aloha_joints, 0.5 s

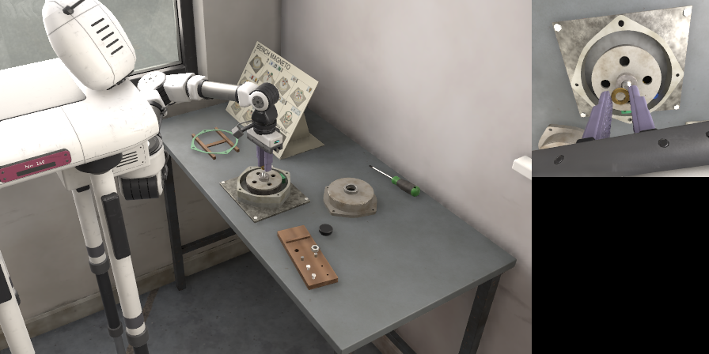R joints -65 101 74 124 72 97 112, 618 9 112, 0 0 -100, -11 99 0, 22. Torso joints 578. Base. Camera -118 -1211 1065, 42 70 -57, 85 -52 0
[-1.141, 1.755, 1.300, 2.167, 1.260, 1.686, 1.962, 0.20, 0.578, 0.000, 0.000, 0.000]

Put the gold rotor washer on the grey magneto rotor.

[-1.159, 1.734, 1.332, 2.176, 1.298, 1.674, 1.979, 0.17, 0.578, 0.000, 0.000, 0.000]
